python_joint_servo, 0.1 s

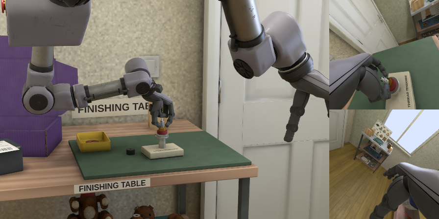R joints -45 118 120 16 -27 104, 487 -386 271, 0 0 -100, 100 0 0, 96, tips 15 -12 123, 26 105 124, 5 106 125, -16 106 122, -40 102 103. L joints -14 16 116 -10 -73 44, 396 395 116, 2 1 -100, -82 -57 -2, 10, tips 15 -28 115, 22 -63 120, 5 -43 69, -12 -41 61, -27 -39 55. Torso joints 787. Base. Camera -78 -1260 524, 27 94 -20, 96 -28 0
right.servo_j([-0.784, 2.055, 2.088, 0.281, -0.466, 1.807])
right.gripper.move(0.096)
right.move_thumb(0.015, -0.012, 0.123)
right.move_index(0.026, 0.105, 0.124)
right.move_middle(0.005, 0.106, 0.125)
right.move_ring(-0.016, 0.106, 0.122)
right.move_little(-0.040, 0.102, 0.103)
left.servo_j([-0.245, 0.283, 2.030, -0.168, -1.268, 0.760])
left.gripper.move(0.010)
left.move_thumb(0.015, -0.028, 0.115)
left.move_index(0.022, -0.063, 0.120)
left.move_middle(0.005, -0.043, 0.069)
left.move_ring(-0.012, -0.041, 0.061)
left.move_little(-0.027, -0.039, 0.055)
torso.move(0.787)
base.move(0.000, 0.000, 0.000)

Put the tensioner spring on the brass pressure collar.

right.servo_j([-0.784, 2.057, 2.087, 0.281, -0.466, 1.808])
left.servo_j([-0.245, 0.282, 2.024, -0.167, -1.266, 0.760])
left.gripper.move(0.064)
left.move_thumb(0.014, 0.010, 0.124)
left.move_index(0.026, -0.103, 0.125)
left.move_middle(0.005, -0.043, 0.074)
left.move_ring(-0.012, -0.040, 0.066)
left.move_little(-0.027, -0.038, 0.059)
